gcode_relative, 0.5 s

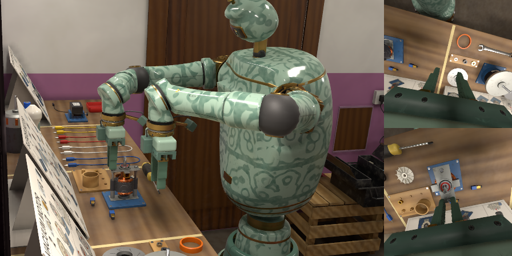R 522 -8 117, 0 1 -100, 0 100 1, 14. L 462 248 169, 0 1 -100, 0 100 1, 41. Base. Camera 830 1397 682, -35 -89 -30, -94 34 7

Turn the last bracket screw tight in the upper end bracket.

T1 G91 G1 X-11.1 Y20.6 Z-0.3 A-0.1 B0.2 C0.2 S12.1
M100 (base) 0.1 -0.3 -0.1
